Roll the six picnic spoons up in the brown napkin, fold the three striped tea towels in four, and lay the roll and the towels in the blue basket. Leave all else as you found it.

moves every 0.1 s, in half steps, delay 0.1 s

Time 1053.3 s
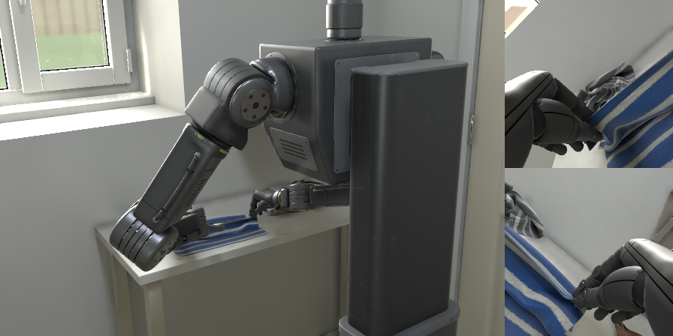C517 R500643614461583540450445567000t513539605i519544606m503542606r489538602l477539591e600604560 L450643584478584550534554423000t511462605i519457606m502460606r490462602l476460592e452596473

R510514482493502493500 L509512483492500497500
R510512482493502493500 L509512483490500495500
R510512482493502490500 L509512483487500495500
R510512482490502487500 L512512483486500494500
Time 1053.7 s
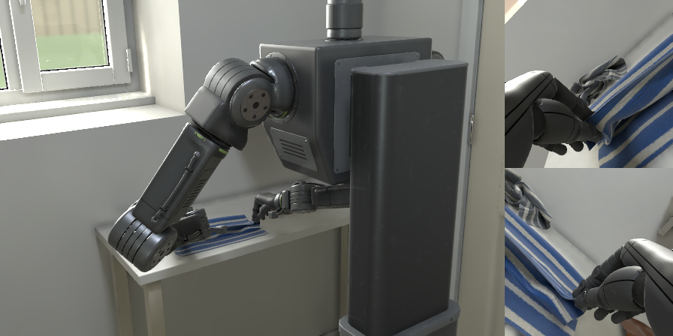C517 R502645611466586537448450569000t513539605i519544606m503542606r489538602l477539591e601604559 L451645581480587546535550421000t511462605i519457606m502460606r490462602l476460592e451596472

R513512482491504484500 L512510483486502494500
R513510482491504484500 L512510483486502494500
R510510482492502486500 L509510483486500494500
R507506487 L507508487490500495500
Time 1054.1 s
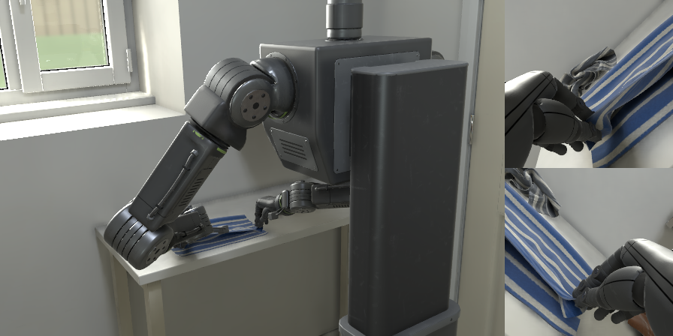C517 R504648608474591533446458573000t513539605i519544606m503542606r489538602l477539591e601603560 L453647578483591538536542417000t511462605i519456606m502460606r490462602l476460592e449594472

R504502493496500496500 L504502493494500497500
hold
hold
hold
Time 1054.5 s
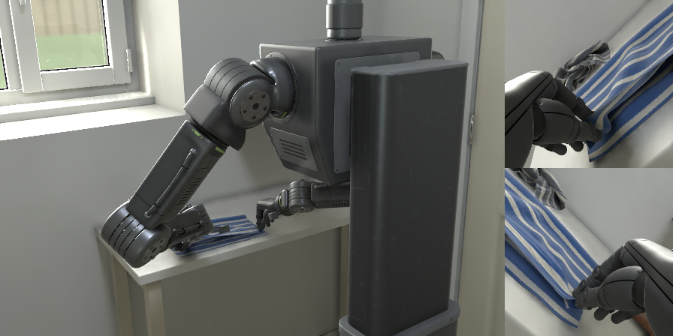C517 R505648607477593530444462574000t513540605i519544606m503542606r489538602l477539591e601603561 L454649576485593534537537415000t511462605i519456606m502460606r490462602l476460592e449594472

hold
R503500497i497486494
Rt501517493i497488496m500495498r500501500l500501500 L503498497t503482493i497512495m502506496r500499500
R504500496t500502498i498497498m500501499r500506500l500506501 Lt502496498i498503498m502499498r499494501l500496500
R504498496t500498500i499497499m500499499r500504500l500504501 L504498496500498500500t502500500i499503499m501499499r500497500
R506498495t500491500i500503499m501505499r500506499l500507500 Lt502507499i501497499m501494499r500493500l500493500
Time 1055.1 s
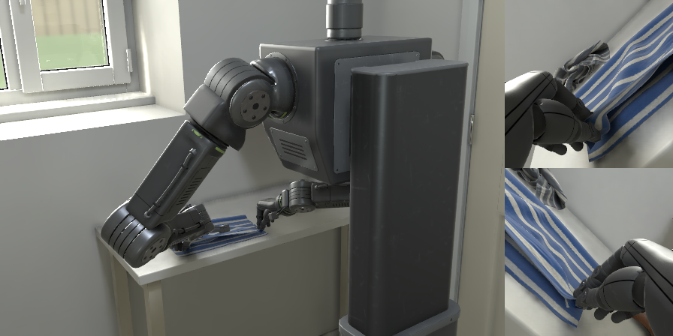C517 R505649606477593530444463574000t512539605i518544606m503543606r489539602l477541592e602603561 L454649576485593534537537415000t510461605i517456606m502459606r490460602l476459592e449594472

R506498495t501486499i500512499m501511499r500512500l500510500 L506496495t502515499i500491498m501489499r500493500l500489500
R507500490t502485497i499515497m501514498l500510500 L507498490t502518498i500486498m501487499r500489500l500489500
R510500485t501490499i499512499m500508500 L510498482t501513499i500490499m501489500l500494500
R513500479t500497501i500503501r500504500l500505500 L512500478t500504500i500497500m500496500r500494500l500495500
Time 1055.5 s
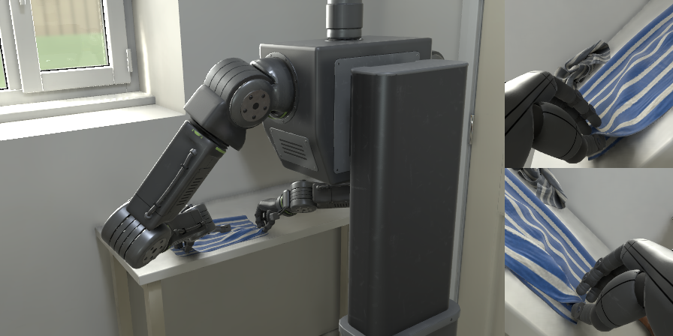C517 R506649606478593530444463574014t513526604i518553605m504553604r489551602l476552592e603603560 L455648576485593534538537415012t513473604i518448604m503449605r490451602l476448592e449594472

R513500476i500498501m499499501 L513500476t499499501i500502501
R513502476t500502501e513498493 L515502478m500502500
R513500479t500501500i500499500r500502500l500502500 L515500478t500497500i500498500m500501500r500501500l501501500
R513494482 L513494479t500499500i499500500r500499500l501499500
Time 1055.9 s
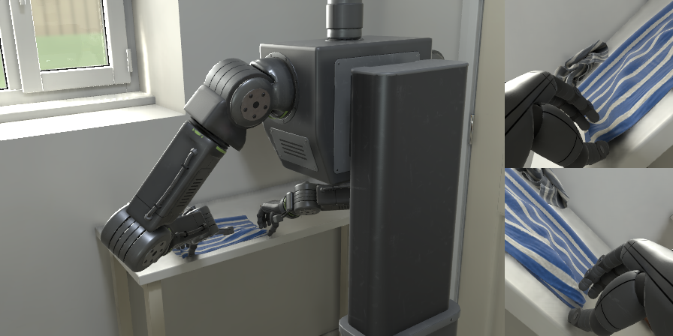C517 R508649602477593530444463574020t513523605i518555605m503555605r489555602l476556592e605603558 L457648572485593534538537415020t512477604i518445605m503445605r490445602l476443592e449594469

R510486485499500499500t500498500i500502500m500502500r500502500l501502500 L510486482t500502500i500498500m500498500r500497500l500497500e488490490
R507474487r500502500 L509474483497500500500e482486492
R505466490497500497500t500498500i500502500m500503500r500502500l500502500 L503466486496500498500t500503500i500498500m500497500r500496500l500497500
R502460493497500497500t500498500i500502500r500502500l500502500 L503460486
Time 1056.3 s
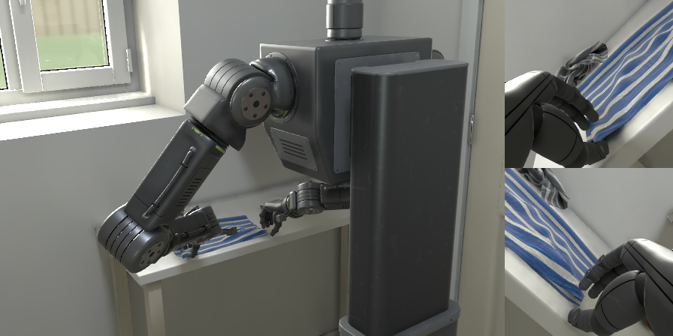C517 R510647599478593529444463574022t513522605i518557605m503557605r489557602l477558592e607603558 L459647569485593534538537415022t512478604i518443605m503444605r490443602l477441592e448593466

R502460493496500498500 L503460489496500498500
R502472496 L503472492m500499500
hold
hold
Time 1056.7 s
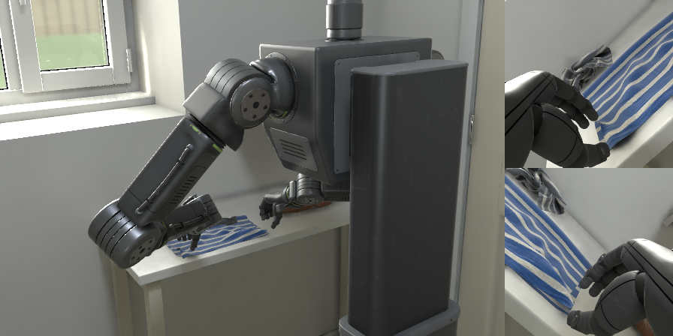C517 R510641598479594528444465575026t513520605i518558605m503558605r489559602l477560592e608602559 L459640567486594531538534414025t512479604i517442605m503442605r490441602l477440592e445590465

R501498499
hold
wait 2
R494482511496496496500l500501500 L487482507496510498500
R488466522493492493500r500501500 L471466516490522498500t500501500i500499500l500499500
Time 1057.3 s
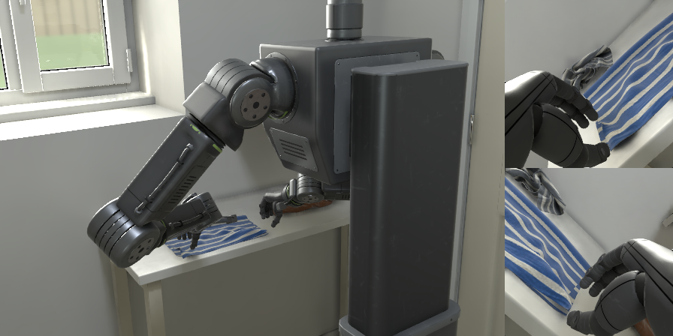C517 R510640598479594527444466575026t513520605i518559605m503558605r489559602l477560592e608602560 L459640567486594531538534414025t512479604i517442605m503441605r490441602l477440592e445590465

R481452532492490491500 L458452523487530498500
R479450533489490491500 L455450526486532497500
R481448532489488491500 L457448524486532497500
R482446531489488491500t500499500i500501500m500501500 L458446523486530497500m500499500
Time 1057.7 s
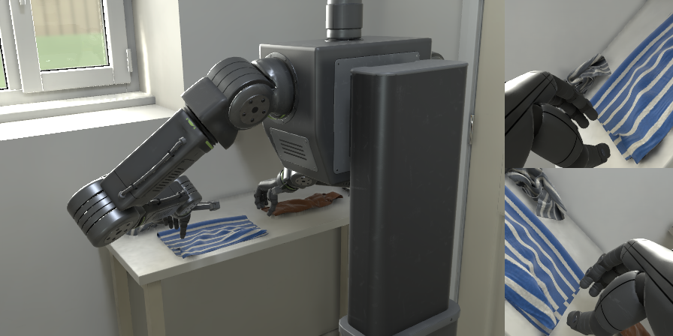C517 R507633604483596521438473573026t513520605i518559605m503558605r489560602l477561592e605599567 L453633571492596526523527407026t512480604i517441605m503441605r490441602l477439592e437582468

R482446531490488490500 L458446523486530497500
R481448532490488490500e472466557 L458448523486530497500
R481448532489488491500 L457448524486532497500
R481452532490490493500 L460450524489530497500
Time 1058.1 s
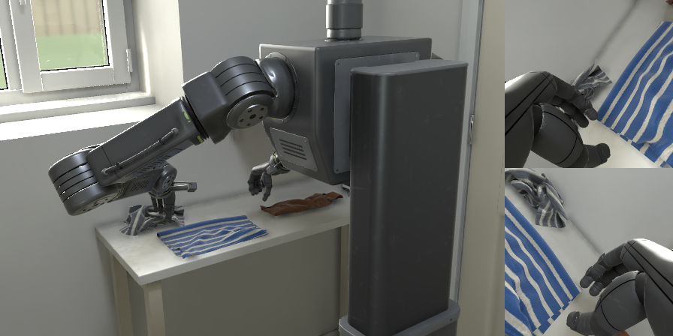C517 R504624609488598514431481570028t513519605i518559605m503559605r489560602l477561592e601595576 L445624574497598518506518402027t512480604i517441605m503440605r490441602l477439592e428569473

R488466522492492494500 L473462518492520497500
R495480510 L488480508496510498500
R501492501
L503498497
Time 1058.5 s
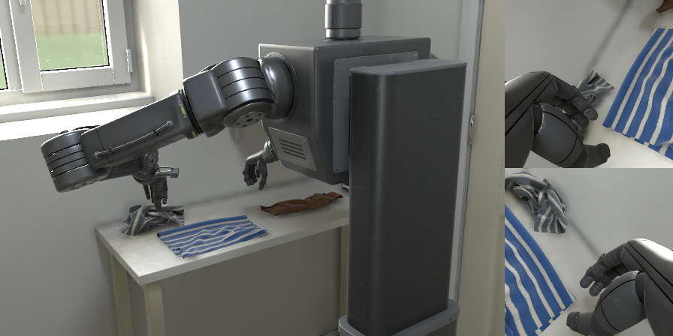C517 R501619612490599509428487568028t512519605i518560605m503559605r489560602l477561592e597590583 L441619577501599514495514401027t512480604i517441605m503440605r490441602l477439592e425561477

hold
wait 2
R501500499
R501500499 L503500500
hold
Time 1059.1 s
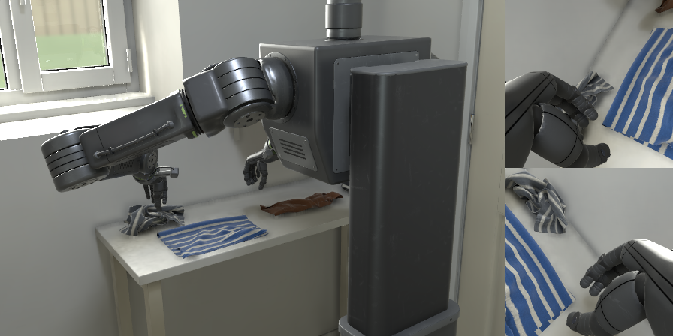C517 R502619612490599509428487568028t512519605i518560605m503559605r489560602l477561592e597590583 L441619577501599514495514401027t512480604i517441605m503440605r490441602l477439592e425561477

R501500499
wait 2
B504501500
B513503500
B526506499
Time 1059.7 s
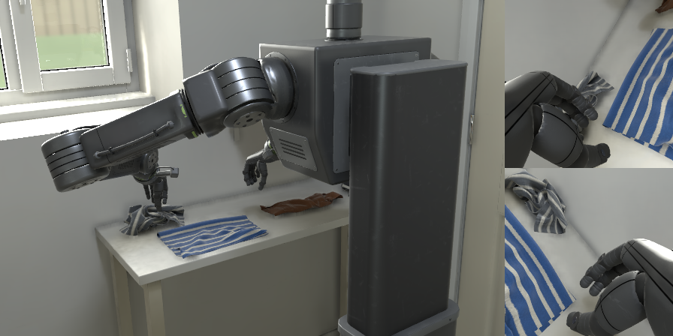C517 R501619613490599509428486568028t512519605i518560605m503559605r489560602l477561592e597590583 L440619578501599514495514401027t512480604i517441605m503440605r490441602l477439592e424561477

B538509499
B544510499
B544510499
B537508499
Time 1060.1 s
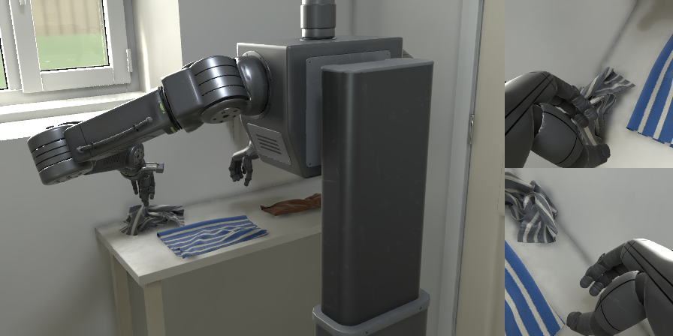C517 R489619625490599509428487568028t512519605i518560605m503559605r489560602l477561592e587590593 L428619590501599514495514401027t512480604i517441605m503440605r490441602l477439592e414561488

B526506500
B512503500
hold
hold
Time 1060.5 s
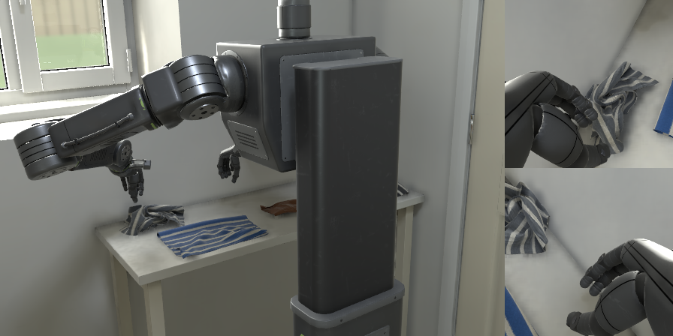C517 R482619632491599509428487568028t512519605i518560605m503559605r489560602l477561592e579590601 L422619597501599514494514401027t512480604i517441605m503440605r490441602l477439592e405561496

hold
hold
hold
hold
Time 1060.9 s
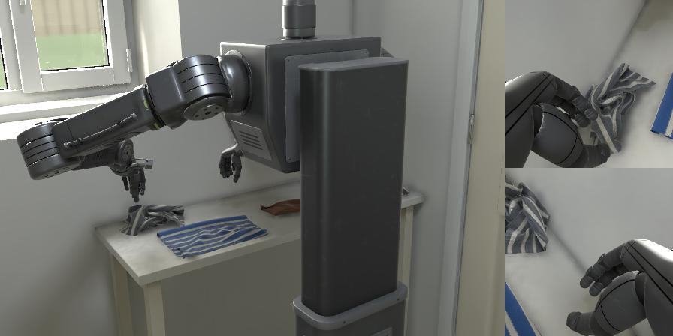C517 R483619631490599509428487568028t512519605i518560605m503559605r489560602l477561592e579590601 L422619597501599514494514401027t512480604i517441605m503440605r490441602l477439592e406561496

hold
hold
hold
hold
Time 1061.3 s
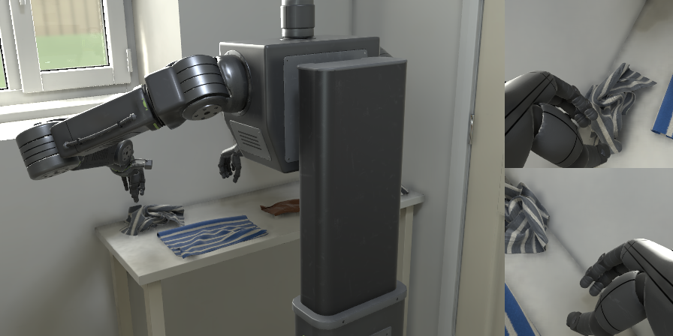C517 R483619631490599509428487568028t512519605i518560605m503559605r489560602l477561592e579590601 L422619596501599514494514401027t512480604i517441605m503440605r490441602l477439592e406561496

hold
R491506476500488500500l500501500 L508506503500510500500t500501500r500499500l500499500
R480512450499474499500 L515514505499520501500
R471518431500464497500 L521520508499526501500
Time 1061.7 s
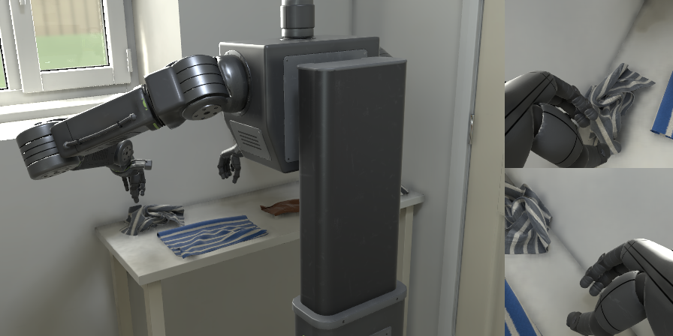C517 R482620629490599509426487565028t512519605i518560605m503559605r489560602l477561592e579590601 L423620597501599513492513401027t512480604i517441605m503440605r489440602l477439592e406561497

R468518428500462497500t500499500m500501500r500501500 L521524508496528501500i500499500
R468520428497462497500 L521524508496528501500
R468520428497462497500 L521524508496530501500
R468520428497462497500 L524522508499530501500
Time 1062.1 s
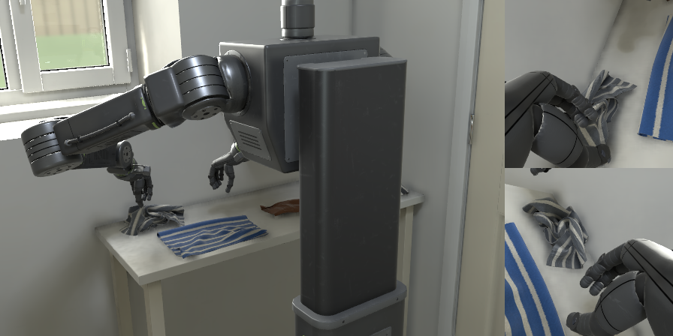C517 R477623617491599506413489547029t512519605i518560605m503560605r489561602l477562592e577591600 L426624598502599511475511404028t512481604i518440605m503440605r489440602l477438592e406561501

R468518428499462499500i500501500l500501500 L522522509499530501500m500499500
R468518428499462499500 L522522509499530501500
R468518428499462499500 L521524508496528501500
R468520428497462497500 L521522508496528501500
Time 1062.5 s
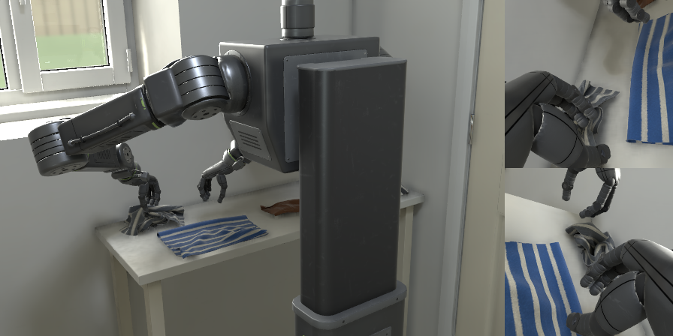C517 R471627605491600503404491526029t512519605i518560605m503560605r489561602l477563592e573592600 L430628600504600509458510410029t512481604i518440605m503440605r489440602l477438592e407562506

R469520430497462497500 L522522509496528501500t500501500r500499500l500499500
R469520433497462497500 L521524508499530501500
R471522437500464497500 L521524508499528501500
R470524445500470497500 L518524508499524501500
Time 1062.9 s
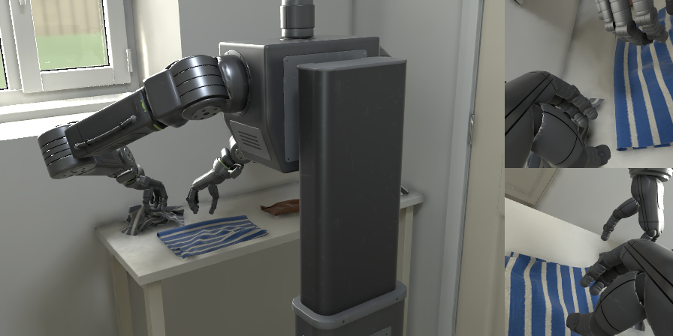C517 R465630593493600500400493504029t512519605i518560605m503560605r489561602l477563592e567592600 L433633602504600506443508418029t512482604i518440605m503439605r489439602l477437592e409565511

R474528453500476497500 L517524506497520503500
R476530460499480499500 L517526506497518503500
R477532464499482499500 L515526508497518503500
R477534467500484497500 L514526506497518503500
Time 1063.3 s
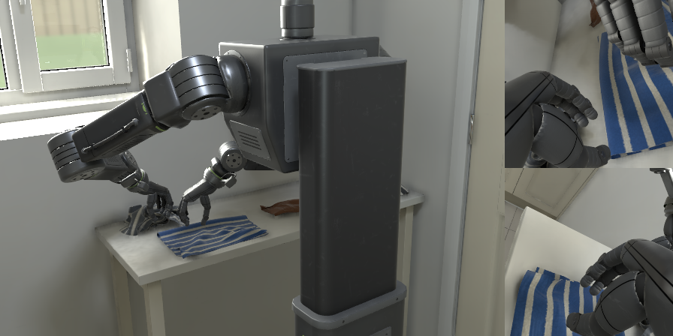C517 R460636585495600499401494489029t512519605i518560605m503560605r489561602l477563592e560593599 L436637603504600504433506426029t512482604i518440605m503439605r489439602l477437592e412568516

R475532468501484499500 L514526506500516503500
R476532465501484499500 L514526506500516503500
R478530468501484499500 L514526506499516501500
R484522477
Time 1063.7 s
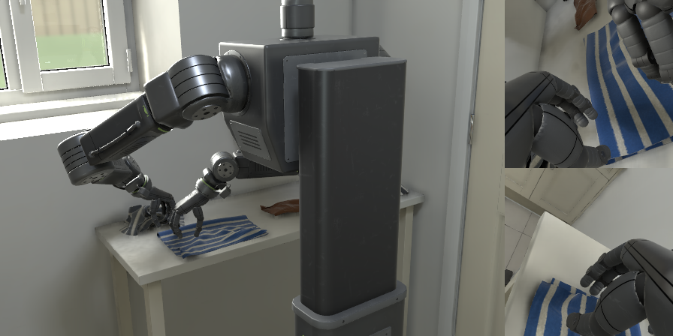C517 R456642579496600499402496479029t512519605i518560605m503560605r489561602l477563592e554594597 L438642604503600503426504433029t512482604i518440605m503439605r489439602l477437592e416571520

L507508502499506501500
hold
hold
hold
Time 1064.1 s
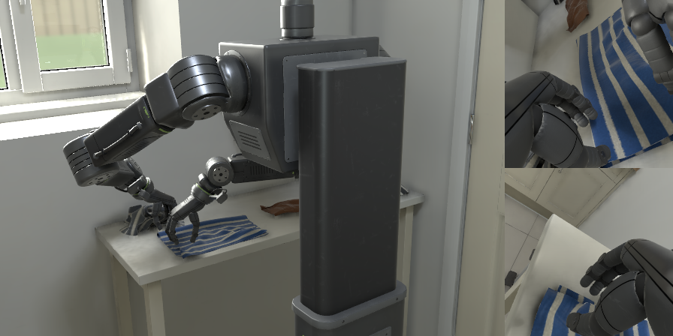C517 R454644577496600500403496476029t512519605i518560605m503560605r489561602l477563592e551594596 L438644605503600502423504436029t512482604i518440605m503439605r489439602l477437592e418573522

hold
R504508499 L501506499
R503516497 L501514499
R503522497499498499500 L501520499
R501522499 L501520499
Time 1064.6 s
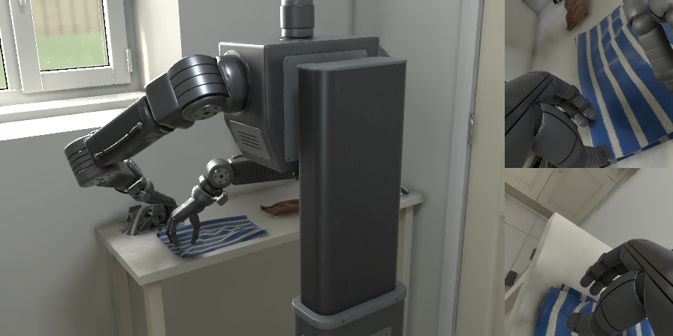C517 R454646577496600500403496476029t512519605i518560605m503560605r489561602l477563592e551594595 L438645605503600502423503436029t512482604i518440605m503439605r489439602l477437592e418573523

R501522499 L503522500e510506510
R501520499 L503520500
R503514497 L501514499
hold
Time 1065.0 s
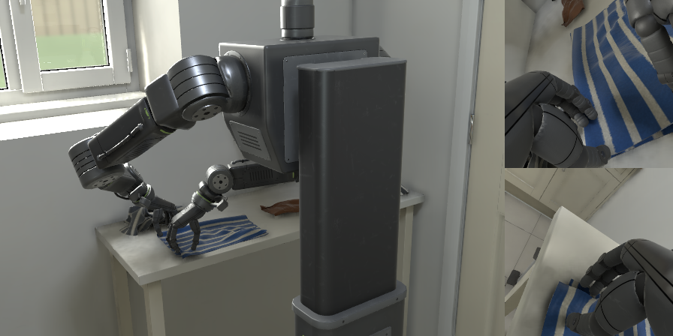C517 R454650577497600499403497475029t512519605i518560605m503560605r489561602l477563592e551595594 L438649605503600502423504436029t512482604i518440605m503440605r489439602l477437592e419575524

hold
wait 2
R501502499 L503500500
R501504499 L503502500
R501506499 L504504499
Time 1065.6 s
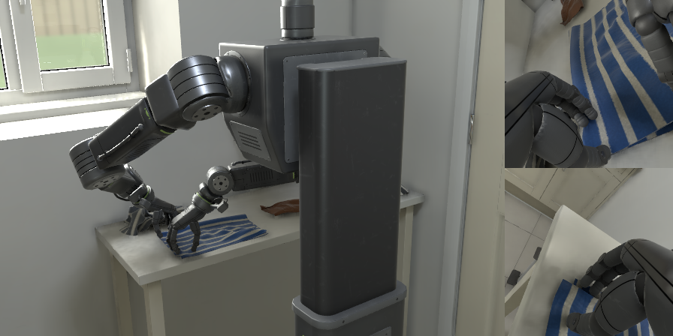C517 R454650577497600499403497475029t512519605i518560605m503560605r489561602l477563592e551595594 L438650605503600502423503436029t512482604i518440605m503440605r489439602l477437592e420575524

R503504500 L503506497
R503506500 L501506499
L501506499
L501506499t501501501
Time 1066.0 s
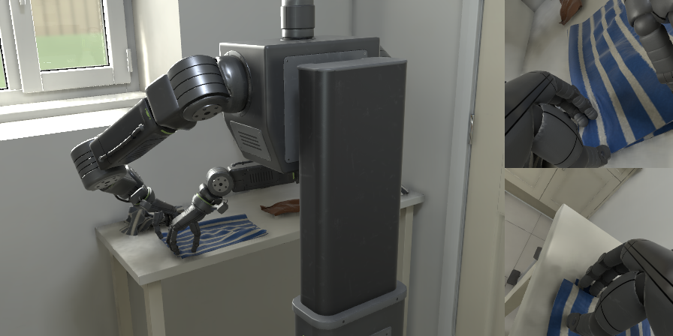C517 R454651577497600499403497475029t512518605i518560605m503560605r489561602l477563592e550595594 L439651605503600502423504436029t512482604i518440605m503440605r489439602l477437592e420576525

hold
Rt501499500
Rt501501500i500499500m501499500r500499500l500499500 Lt501499500i500501500m500501500r500502500l500501500
Rt501507499i500498500m501498500r500495500l500494500 Lt501493499i500503500m500502500r500506500l500506500
Rt501514497i500494499m500496499 L501504499t502485497i500507499m500504499
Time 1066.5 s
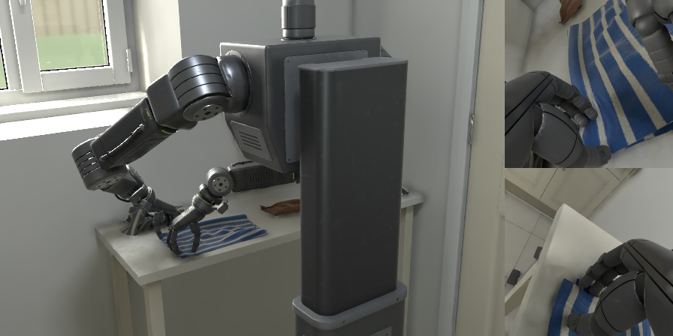C517 R454651577497600499403497475029t512518604i518560605m503560605r489561602l477563592e550595594 L439651605502600502423503436029t512482604i518440605m503440605r489439602l477437592e421576525

Rt502521494i500491498m500495498r500496500 Lt502479494i500510497m500505498
R501502499i500491498m500495498r500497500l500498500 Lt502483495i500509498m500505499r500503500l500503499
R501500499t501509497i500495499m500496499r500497500l500498500 L501502499t501492498m500504500r500503500l500503500
R503500497t500499501i500499500m500498500r500497500l500497500 Lt500500501i500502500r500503500l500503500
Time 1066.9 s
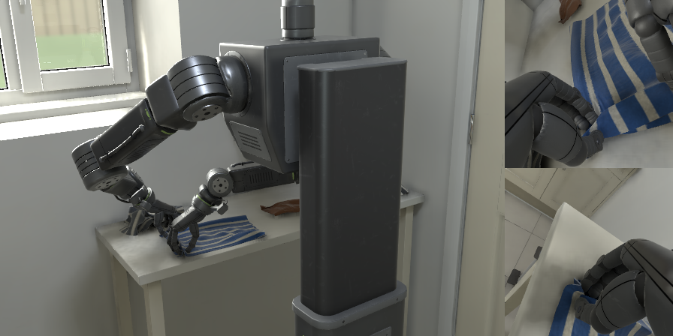C517 R454651577497600499403497475006t514536600i518552604m503555604r489555602l477557592e550595594 L439651605503600502423503436007t514466600i518448603m503444604r489445602l477444592e421576525

R503504500t499495503i500500501m500499501r500497500l500497500 Lt500503502i500501500r500504500l500503500
R503506500t499494503i500501501l500497500 L501504499t500504502l500503500
R501506499t499494503r500497500 Lt500505502i500500501r500503500
R503508500l500498500 Lt500505502i500499501m500500501l500502500
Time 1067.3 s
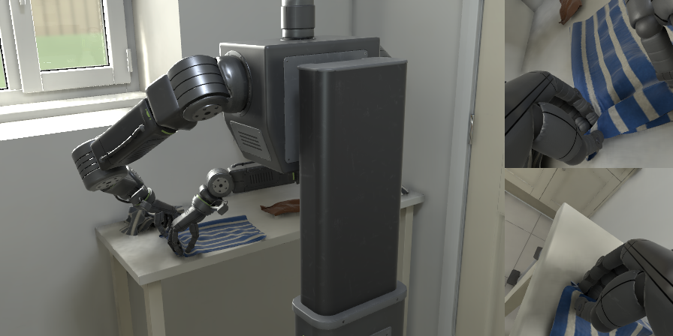C517 R454651577497600499403497475006t513534602i518552604m503553604r489552602l477553592e550595593 L439651605503600502423504436007t513467602i518449604m503446604r489449602l477447592e421576525

R503506500t500494502i500502501m500500501
Rt500494502 L499506499t500504501
Rt500493502i500502501m500501501r500501500l500501500 Lt500504501i500498501r500499500l500499500
R503506500t499491502i500503501m500502501r500504500l500504500 Lt500506501i500496501m500498501r500495500l500495500
Rt499490502i500504500m500503500r500506500l500506500 L500504497t500507502i500495501m500497501r500493500l500493500
Rt499490502r500505500l500505500 Lr500494500
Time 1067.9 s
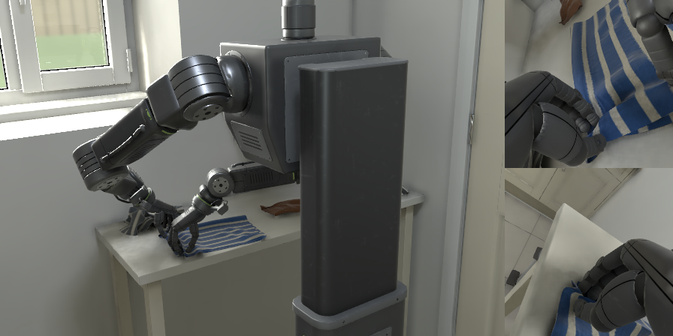C517 R454651577497600499403496475009t513532602i518553605m503553605r489551602l476553592e550595593 L439651605503600502423504436011t513471603i518449605m504447605r489449602l477448592e421576525

R501504501t499489502i500504500m500503500 Lt500507502i500494501m500497501
Ri500501501m500501501r501500500l501500500 Li500497501m500499501r500501500l501500500
Rt500498501i500499500r500496500l500496500 Li500497501r500501500l500501500
R504506502t501508499i500495499m500497500 Lt499507501l500501500
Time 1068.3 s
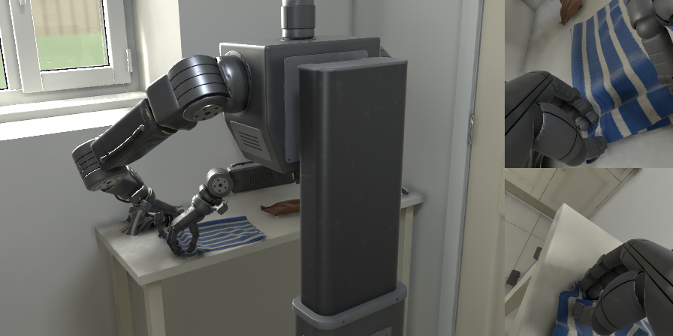C517 R454651577497600499403497475016t513528603i518556605m503556605r489556602l477557592e550595593 L439651605503600502423504436015t513473604i518445605m504445605r489444602l477442592e421576525

Rt502515495i500491497m500496498 Lt499508501
R503506500t502516494i500492497m500495498r500498500l500498500 Lt500504501i500499500r500502500l500502500
Ri500493498m500496499r500498500l501498500 L499504499t500495499i500504499m500502499r500506500l500506500
Lt501487496i500508498m500504499
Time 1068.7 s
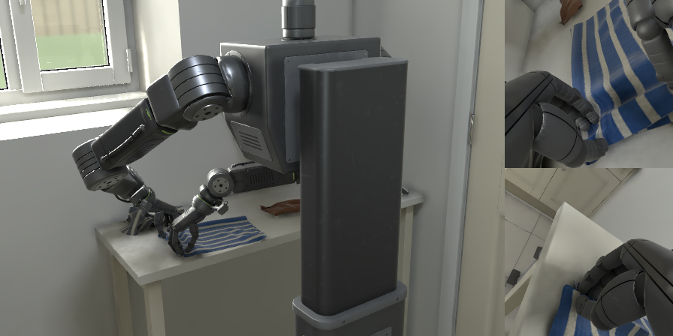C517 R454652577497600499403497475002t514537601i518551604m503553604r489552602l476553592e550595593 L439651605503600502423504436017t513475604i517445605m504445605r489445602l477444592e421576525

Rt501507498 Lt502480493i500511497m500505498
R503504500t501505499i499495499r500499500l500499500 Lt502485494
Rt500502500i500497500m500498500r500499500l500499500 Lt501491497i500506498r500501500l500501500
R503506500r500498500l500498500 L500504497i499507498m500502500r500501500
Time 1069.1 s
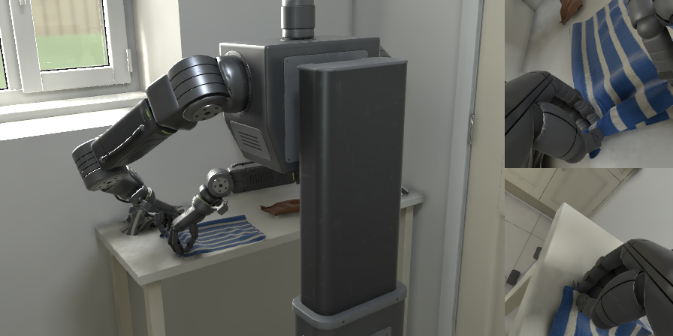C517 R454651577497600499403497475001t514538601i518550604m503552604r489550602l477552592e550595593 L439651605503600502423504436002t513464601i518449605m504449604r489451602l477449592e421576525

Rr500498500 Lt501491497i499508498m500503500r500502500l500502500
Rt500504499i500496499m500497500 Lt501490496
R503506500t501510496i499493498m500496499 Lt502489496i499510497m500503499
Ri499492497r500499500l500499500 Lm500504499r500502500l501502500
Rt501511495m500495498 Lt502488495
R503504500r500499500l500499500 Li500511496m500504499
Ll500501500
R503506500i500491497 L500504497
Rr500499500 L500504497
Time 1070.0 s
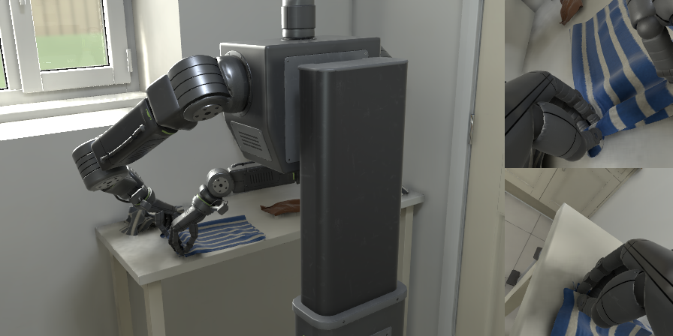C517 R454651577497600499403496475000t513538601i517550604m503550604r489547602l477549592e550595593 L439651605503600502423504436000t513463602i518450605m503451604r489454602l477453592e421576525

hold
Rt502511495l500499500 Lt502488495
hold
R503504500 Lr500501500
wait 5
R507498502 L504496502
R513490505500502500500 L508490503
R515482508 L514484506t502488495
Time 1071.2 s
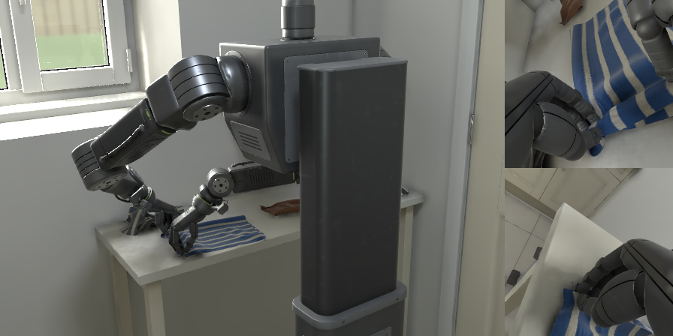C517 R455651577497600499403497475000t513539601i517550605m503550604r489547603l477548592e550595594 L439651605503600502423504436000t513463602i518450605m503452604r489455602l477453592e421576525

R515478508 L515478508i499511496
R517476506r500499500 L517476506
R517476506 L517476506l500501500
R514476506 L517478506i499512496
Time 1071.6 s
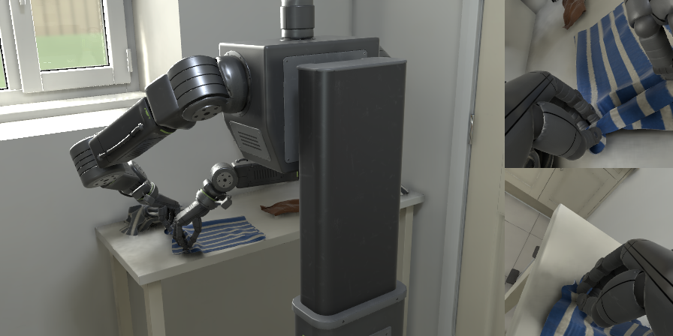C517 R457648578497600499403496476000t513539601i518549605m503549604r489546603l477548592e553595595 L441647606503600502423503436000t513463602i518450605m503451604r489455602l477453592e420575525

R515478508 L515478508501498501500
Lt502488495m500504499
R507492502m501496499 Lr500501500
L503496500t502487494
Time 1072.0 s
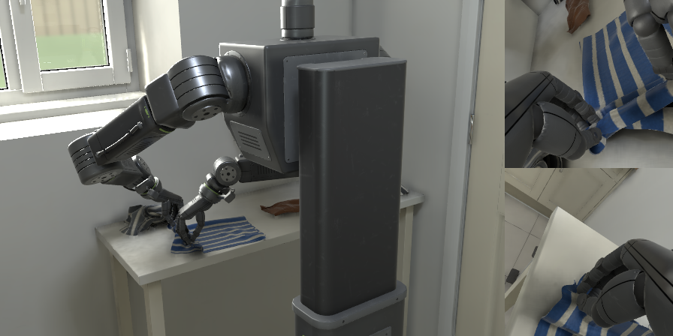C517 R459644580497600499403496476000t513539601i518549605m503549604r489546603l477548592e556594597 L443644608502600503424503435000t513463602i517450605m503452604r489455602l477454592e419573525

Lm501505498
Rt501511495 Lt502486494i500512496l500501500
R501500499 L501498499
R500502497l500499500 L496502496
R499506496i500491497 L490506490i499513495r500501500
R497508494 L485508487499502499500
